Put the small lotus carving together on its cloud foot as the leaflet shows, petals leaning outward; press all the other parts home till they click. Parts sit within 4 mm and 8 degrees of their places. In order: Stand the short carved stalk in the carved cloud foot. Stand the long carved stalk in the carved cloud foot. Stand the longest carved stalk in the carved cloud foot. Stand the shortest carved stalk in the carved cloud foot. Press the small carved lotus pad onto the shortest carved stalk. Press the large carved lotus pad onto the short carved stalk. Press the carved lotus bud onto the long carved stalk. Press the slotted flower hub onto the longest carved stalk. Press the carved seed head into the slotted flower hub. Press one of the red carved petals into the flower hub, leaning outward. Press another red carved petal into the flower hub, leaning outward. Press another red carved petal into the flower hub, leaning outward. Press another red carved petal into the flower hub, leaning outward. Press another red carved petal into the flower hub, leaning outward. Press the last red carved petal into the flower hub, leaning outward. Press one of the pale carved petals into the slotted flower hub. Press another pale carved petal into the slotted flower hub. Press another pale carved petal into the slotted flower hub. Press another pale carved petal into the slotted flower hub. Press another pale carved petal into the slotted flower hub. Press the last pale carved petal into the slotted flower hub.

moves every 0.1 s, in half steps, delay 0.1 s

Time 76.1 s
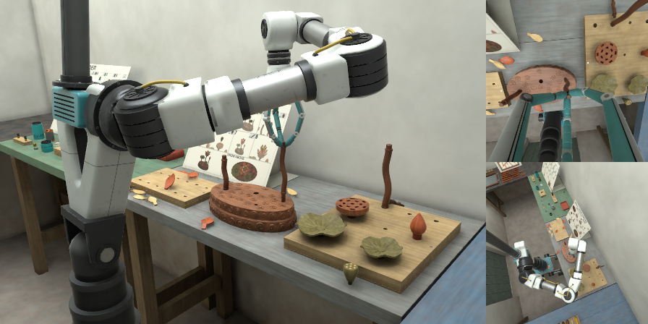C518 R523583529502600495519495402005t500494698i511505699m493504698e549526449

R497504500
R497504500
R497506500
R497508500m515493494
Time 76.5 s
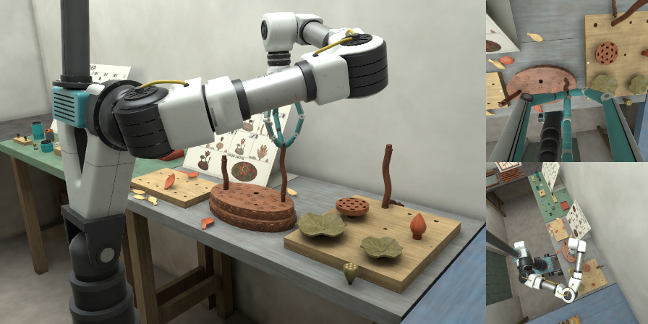C518 R523584529502600495519495402005t500494698i511505699m493504698e549526449

R497508500
R497510500
R497512500
R497514500
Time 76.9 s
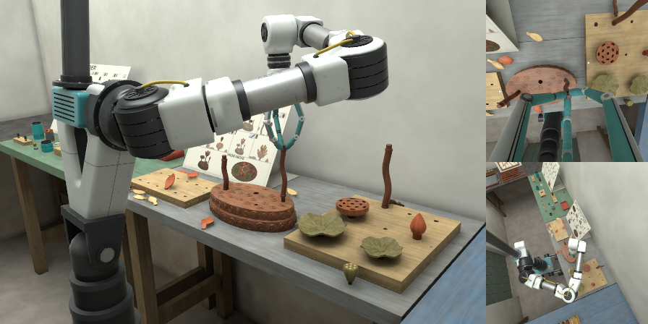C518 R523586528502600495519495402005t500494698i512504699m494505698e549527449

R497514500
R496512501i483493494m513492494
R496512501
hold
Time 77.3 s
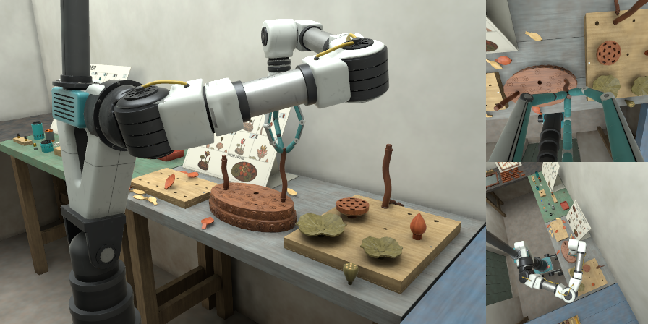C518 R523588528502600495519495402005t500494698i512504699m494505698e549528449

R497506500
hold
hold
R497502500
R497506500
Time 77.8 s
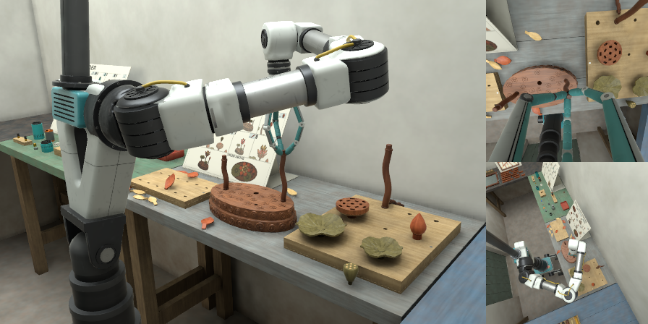C518 R523589529502600495519495402005t500494698i512505699m494505698e549529449

R497510500
R497514500
R497514500
hold
hold
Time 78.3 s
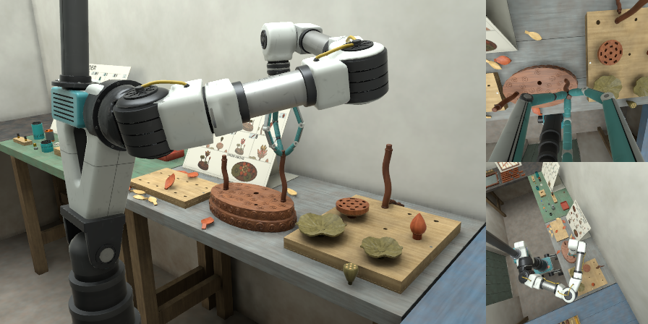C518 R523590529502600495519495402005t500494698i511505699m494505698e549529449

Rt500504498i491497497m507496497
R500508500t500499500i500500501m501500500
R500500500i501500500m499500500
R503488500t500498500i502501500m499501500
R514466501t500498500i502501500m499501500
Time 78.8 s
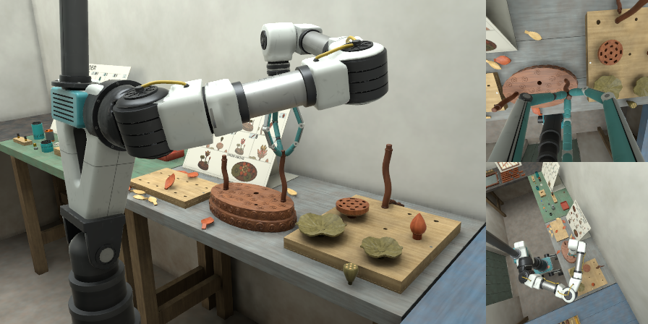C518 R523590529502600495519495402007t500493698i512505699m492506698e549530449

R533446500500498500500t500497500i502502500m499501500
R568442500t500492501i504503500m496503500
R602452501503496500500t500492501i502503500m495502500
R633470500503496500500t500494501m495502501e501496469
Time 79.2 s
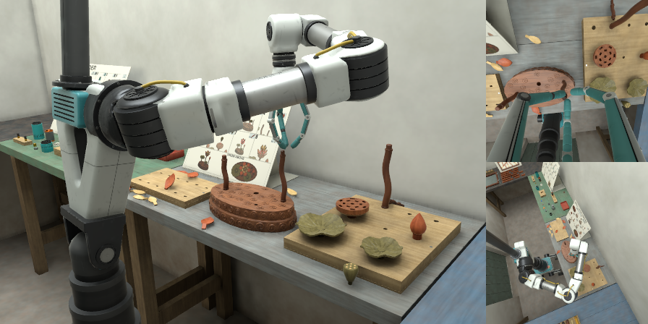C518 R530583529502600495520495402018t500486699i516508699m488508699e549527447

R650484497504494502500e502502476
R660492496503494500500i500500501e502506485
R663496497503494500500e501506499
R666496497503494500500e500502511
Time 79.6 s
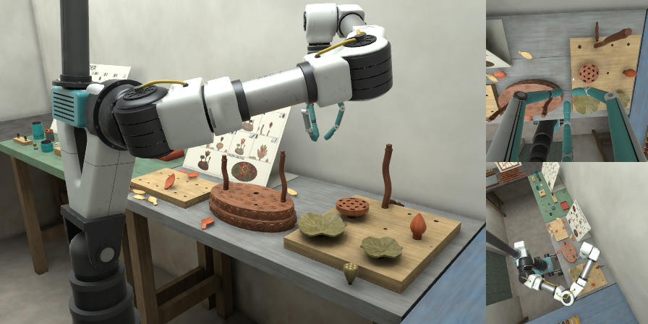C518 R551580529501600497523497403023t500482699i516509699m484509699e549527444

R663496497504494499500
R653498498504494499500
R640500498t500499500
R608506499503496497500
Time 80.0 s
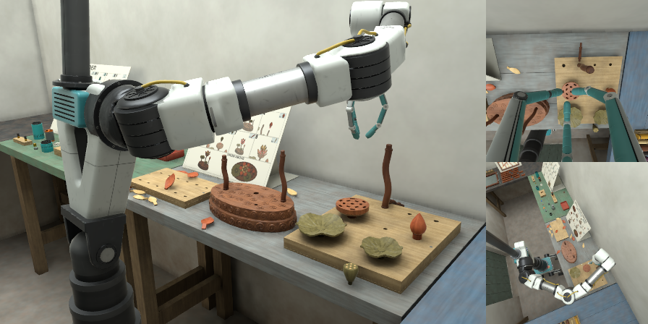C518 R578580528499600499526499403023t500482699i516509700m484509699e549527447

R574512500
R538514500
R514510501
R503506500
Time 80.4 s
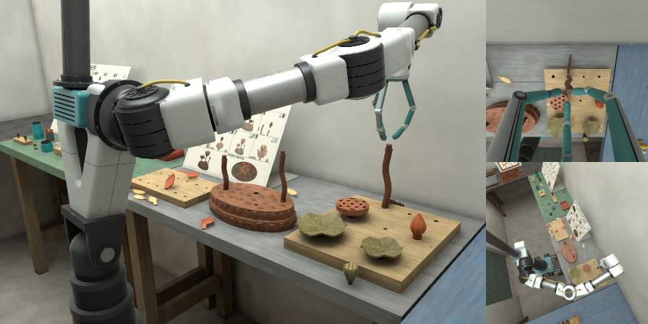C518 R593581528499600500528500404024t500481699i516509700m484509699e548528453

hold
hold
hold
hold
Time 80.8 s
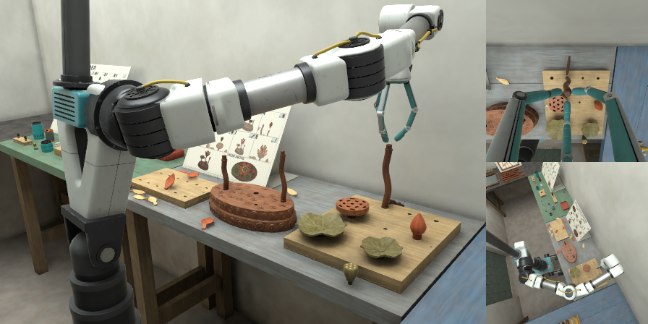C518 R594582528500600500528500404024t500481699i516509700m484509699e548528453

R496504498
R496510496
R497516494
R499520496
R497520497
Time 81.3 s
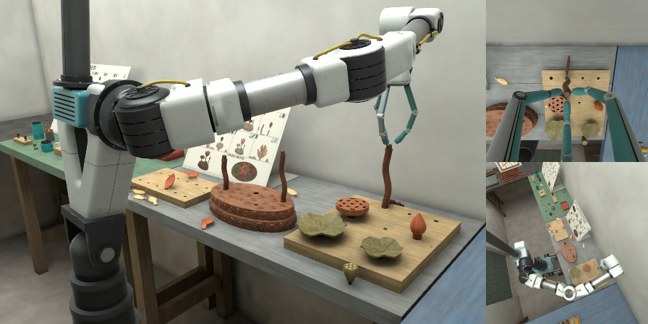C518 R594584527500600500528500404024t500481699i516509700m484509699e549529452

R497518500
R497512500
R497506500
R496502498
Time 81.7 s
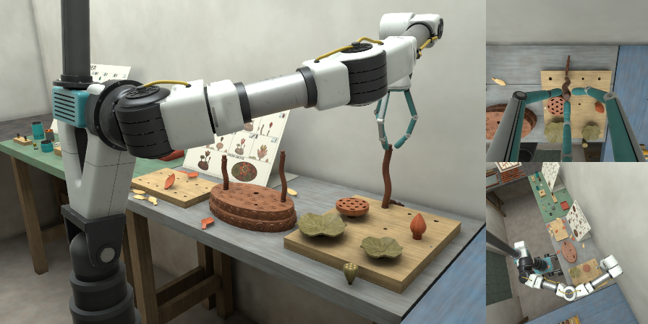C518 R594587527500600500528500404024t500481699i516509700m484509699e549530451

R496500498
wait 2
Rt500502500i497499500m502499500
Rt500505500i495497500m504497500
Ri495497500
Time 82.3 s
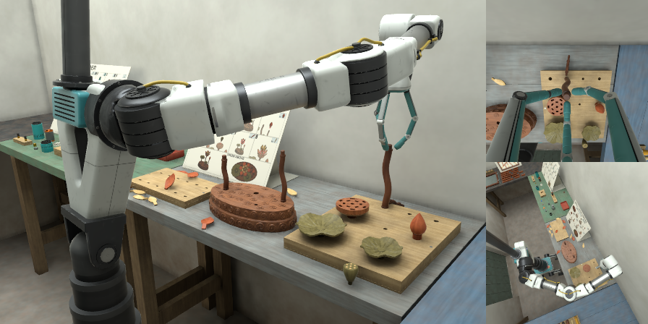C518 R594588527500600500528500404023t500482699i516509700m484509699e549531451

Rt500505500i495497500m504498500
Rt500501500i498499499m501499500
Rt500506498i492496497m508496497
Rt500511496i484491493m515491494
Rt500516494i479488491m520488491
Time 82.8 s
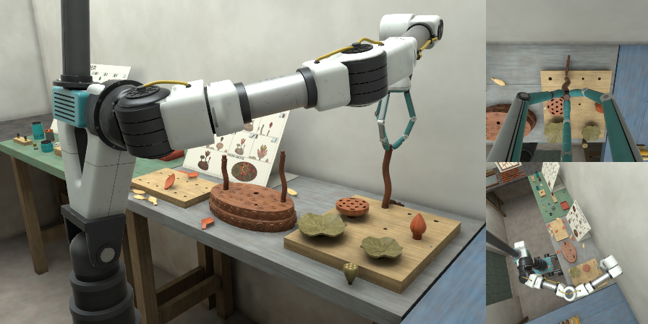C518 R594588527500600500528500404012t500487699i510506699m489506699e549531451

hold
R497494500i481489491
R497492500
R496486501
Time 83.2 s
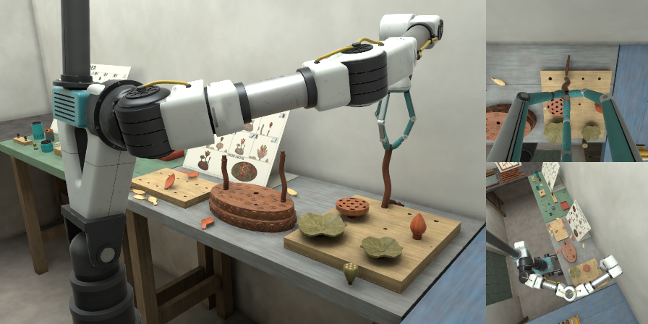C518 R594588527500600500528500404009t500489698i509505699m490505699e549531451

R496482501
R496478501
R497476500
R497474500
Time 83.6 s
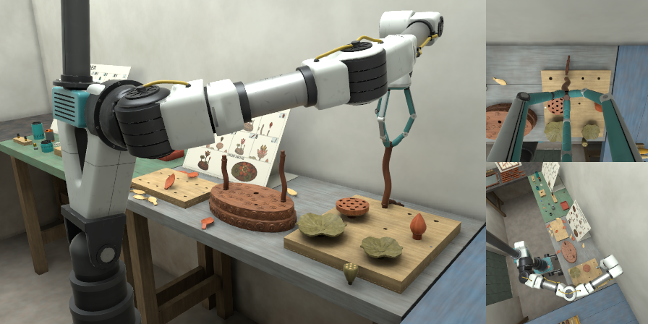C518 R594586527500600500528500404009t500489698i509505699m490505699e549530451

R497472500
R494472500
R494472500
R496476498
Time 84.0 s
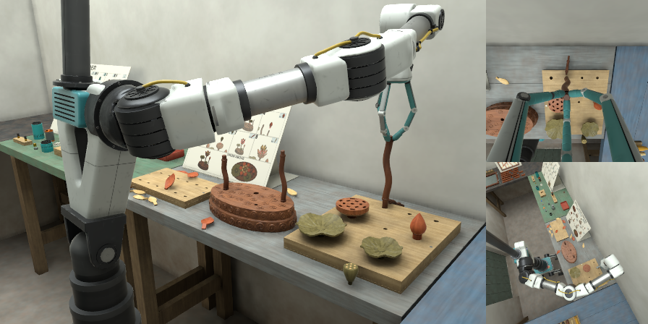C518 R594582527500600500528500404009t500489698i509505699m490505699e549528452

R497480500
hold
hold
hold
